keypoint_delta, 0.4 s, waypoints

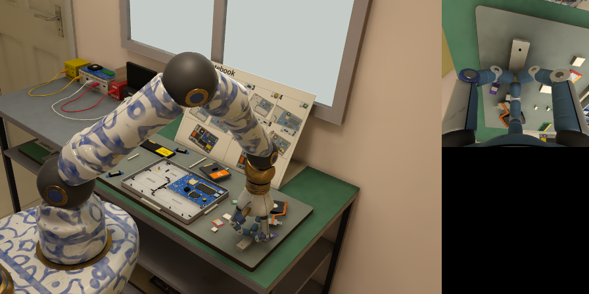R 131 780 895, 0 100 0, -53 0 85, 6, tips 0 -11 132, 9 5 132, -9 5 132. Base. Camera 812, 3 50 86, 100 -7 0

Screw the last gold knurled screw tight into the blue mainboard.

R500487500497501505503501495t500507495i491494492m510494492 B500500500
